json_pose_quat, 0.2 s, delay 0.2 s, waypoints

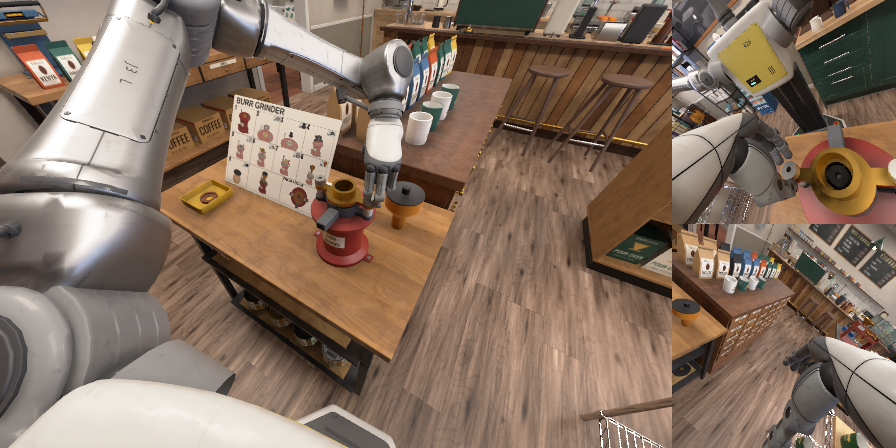R 406 -389 444, 0 0 -100, 100 0 0, 104, tips 9 -10 133, 25 112 135, 7 113 135, -11 113 131. L 534 138 219, 0 1 -100, 92 39 1, 29, tips 15 -28 134, 26 -73 136, 7 -73 135, -11 -43 71. Base. Head 25 45. Camera 129 32 546, 64 30 -71, 42 -91 0
{"right": {"position": [0.406, -0.389, 0.444], "rotation": [0.002, -0.707, -0.707, 0.000], "gripper": 0.104, "thumb": [0.009, -0.010, 0.133], "index": [0.025, 0.112, 0.135], "middle": [0.007, 0.113, 0.135], "ring": [-0.011, 0.113, 0.131]}, "left": {"position": [0.534, 0.138, 0.219], "rotation": [0.002, -0.551, -0.835, -0.007], "gripper": 0.029, "thumb": [0.015, -0.028, 0.134], "index": [0.026, -0.073, 0.136], "middle": [0.007, -0.073, 0.135], "ring": [-0.011, -0.043, 0.071]}, "base": [0.000, 0.000, 0.000], "head": [0.433, 0.791]}

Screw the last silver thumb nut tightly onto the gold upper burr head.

{"right": {"position": [0.407, -0.389, 0.444], "rotation": [0.001, -0.707, -0.707, 0.000]}, "left": {"position": [0.532, 0.140, 0.217], "rotation": [0.000, -0.143, -0.990, -0.003], "gripper": 0.028, "ring": [-0.011, -0.044, 0.071]}}
